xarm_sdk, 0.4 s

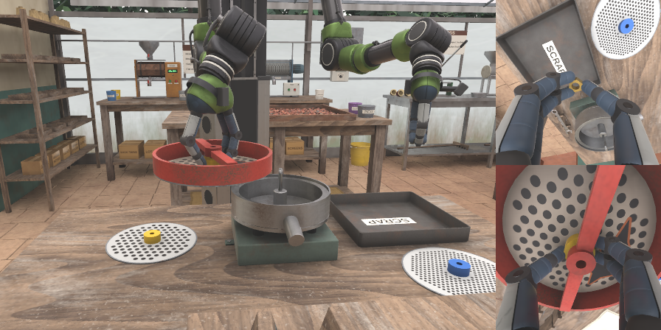R 444 -436 1026, -1 1 -100, -9 100 1, 29, tips 0 -23 144, 12 23 146, -12 23 146. L 579 38 1032, -1 0 -100, 55 -84 0, 7, tips 0 12 145, 12 -13 146, -12 -12 146. Base. Camera 1016 -774 1189, -78 57 -26, 59 81 0
right.set_servo_cartesian([444.0, -436.1, 1025.6, 179.3, -0.3, -175.0])
right.set_gripper_position(194)
right.move_thumb(0.0, -22.8, 144.3)
right.move_index(11.5, 23.2, 146.5)
right.move_middle(-11.5, 23.1, 146.5)
left.set_servo_cartesian([579.1, 38.4, 1031.9, -179.8, 0.2, 33.2])
left.set_gripper_position(48)
left.move_thumb(0.0, 11.9, 145.2)
left.move_index(11.5, -13.0, 145.8)
left.move_middle(-11.5, -11.6, 145.8)
base.move(0.0, 0.0, 0.0)

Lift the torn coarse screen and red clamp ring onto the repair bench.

right.set_servo_cartesian([464.8, -539.1, 961.4, 180.0, 0.1, -168.7])
right.set_gripper_position(96)
right.move_thumb(0.0, 2.4, 133.3)
right.move_index(11.5, 1.3, 138.2)
right.move_middle(-11.5, 1.5, 138.6)
left.set_servo_cartesian([578.9, 38.0, 1031.9, -179.8, 0.2, 33.2])
left.set_gripper_position(0)
left.move_thumb(0.0, 5.5, 143.0)
left.move_index(11.5, -7.1, 144.3)
left.move_middle(-11.5, -6.4, 143.9)
base.move(0.0, 0.1, 0.0)
